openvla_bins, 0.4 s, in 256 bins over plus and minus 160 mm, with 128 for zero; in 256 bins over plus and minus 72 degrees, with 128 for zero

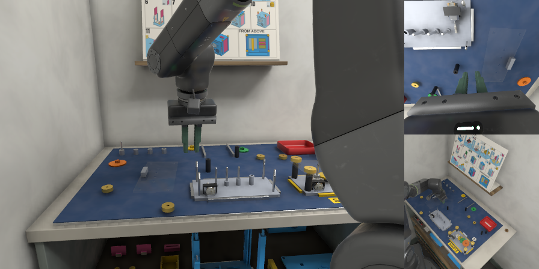R -28 32 635, -3 89 46, -99 5 -16, 17. Base. Camera 1074, 0 -97 -25

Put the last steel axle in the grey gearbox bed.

58 117 175 126 122 126 39 128 128 128
